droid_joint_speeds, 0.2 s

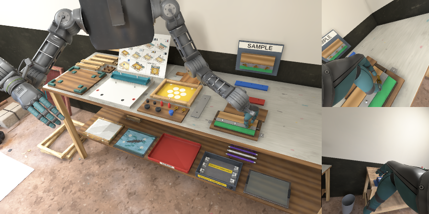R joints 44 36 -16 94 76 -70 1, 630 -201 429, 9 51 -86, 84 43 34, 96, tips 15 -12 123, 21 106 124, 4 106 125, -13 107 122. L joints 11 20 13 80 -20 -103 99, 429 565 58, 2 0 -100, 51 -86 1, 17, tips 17 -25 124, 15 -69 125, 7 -43 72, -10 -41 63. Torso joints 515. Base. Camera 1230 104 869, -79 3 -62, 11 99 -9

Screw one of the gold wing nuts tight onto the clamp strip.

[0.00, 0.00, 0.00, 0.00, 0.00, 0.00, 0.00, 0.00, 0.000, 0.000, 0.000, 0.000, 0.000, 0.000, 0.000, 0.000, 0.000, 0.000, 0.000, 0.000, 0.18, -0.05, 0.11, -0.04, -0.10, -0.33, 0.23, 0.78, 0.003, -0.003, 0.000, 0.001, 0.010, -0.003, -0.005, 0.000, 0.004, 0.000, 0.000, 0.000, 0.000, 0.000, 0.000, 0.00]
